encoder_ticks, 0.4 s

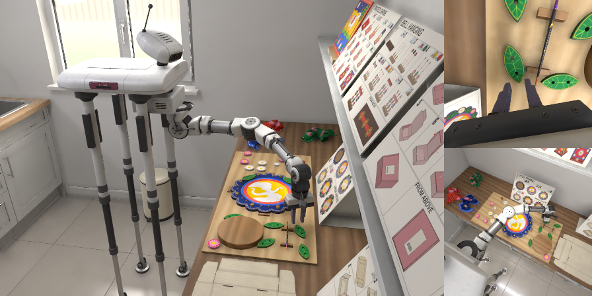R joints 3 96 108 55 -105 -79 13, 827 -324 50, 0 0 -100, -93 -37 0, 28. Torso joints 648. Base. Camera 785 -1657 1005, -18 88 -43, 98 19 -2
2082,3141,3281,2675,849,1153,2191,28,648,0,0,2048

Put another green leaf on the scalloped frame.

2193,3105,3265,2486,854,1117,2252,53,648,0,0,2048
